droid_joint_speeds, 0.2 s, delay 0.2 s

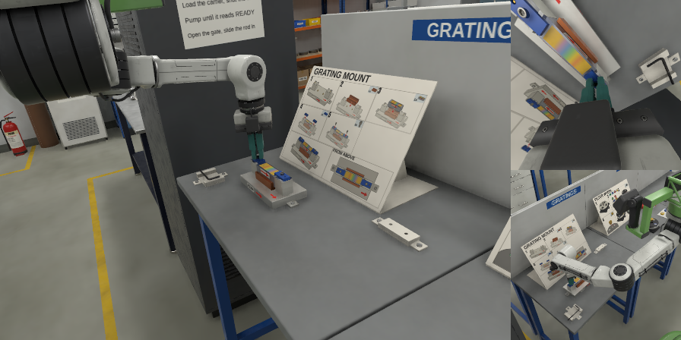R joints -96 79 97 79 -80 -81 127, 649 430 82, 0 0 -100, -94 35 0, 8. Torso joints 486. Base. Camera 425 -443 447, 21 88 -42, 95 -28 -11

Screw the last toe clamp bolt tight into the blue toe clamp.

[0.00, 0.01, 0.01, 0.00, 0.00, 0.01, 0.21, 0.75, 0.000, 0.000, 0.000, 0.00]
